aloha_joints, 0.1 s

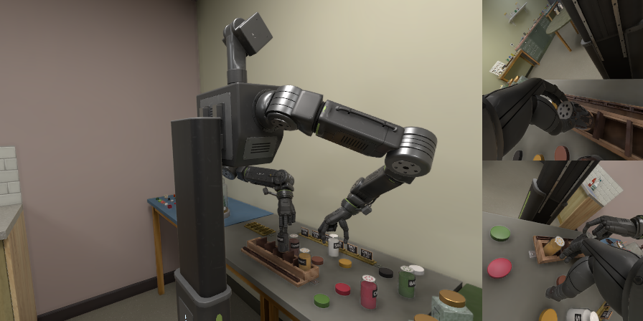R joints 57 52 -99 102 102 -58 -95, 325 -170 952, 1 0 -100, -68 74 -1, 58, tips 13 4 105, 20 75 106, 5 74 105, -8 34 56, -18 33 50. L joints 34 32 -80 113 -111 66 121, 239 -2 962, 0 -1 -100, 63 77 0, 30, tips 13 -18 104, 20 -61 105, 5 -61 105, -8 -34 50, -16 -29 51. Torso joints 938. Base. Camera -426 -726 1341, 55 83 -11, 83 -56 -3
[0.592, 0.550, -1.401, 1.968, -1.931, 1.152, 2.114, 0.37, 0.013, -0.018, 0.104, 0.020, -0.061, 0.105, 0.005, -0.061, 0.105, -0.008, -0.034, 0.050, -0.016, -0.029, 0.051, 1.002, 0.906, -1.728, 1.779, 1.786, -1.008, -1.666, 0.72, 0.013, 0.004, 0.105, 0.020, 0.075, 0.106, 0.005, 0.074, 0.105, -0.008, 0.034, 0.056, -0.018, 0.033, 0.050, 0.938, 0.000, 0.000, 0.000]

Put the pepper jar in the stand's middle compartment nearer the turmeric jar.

[0.582, 0.547, -1.406, 1.948, -1.937, 1.140, 2.096, 0.19, 0.016, -0.049, 0.092, 0.018, -0.044, 0.100, 0.005, -0.044, 0.099, -0.009, -0.034, 0.050, -0.015, -0.030, 0.051, 1.002, 0.906, -1.728, 1.779, 1.786, -1.008, -1.666, 0.72, 0.013, 0.004, 0.105, 0.020, 0.075, 0.106, 0.005, 0.074, 0.105, -0.008, 0.034, 0.056, -0.017, 0.033, 0.050, 0.938, 0.000, 0.000, 0.000]
